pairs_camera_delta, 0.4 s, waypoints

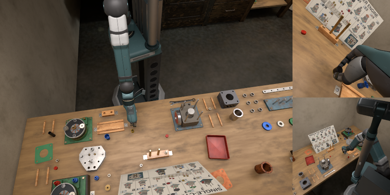R -69 143 1006, 2 54 84, 10 84 -54, 7, tips 15 32 124, 16 62 125, 7 44 63. Base. Camera 1014, -1 -49 -87

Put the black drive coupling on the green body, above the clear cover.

position x=-144 y=-2 z=-31 rotation rx=+0.2 ry=+7.0 rz=+12.7 grip=-7 thumb thumb_x=+1 thumb_y=+11 thumb_z=-4 index index_x=+2 index_y=-11 index_z=-3 middle middle_x=+0 middle_y=+0 middle_z=+1 | base forward=+0 left=+0 turn_left=+0.0
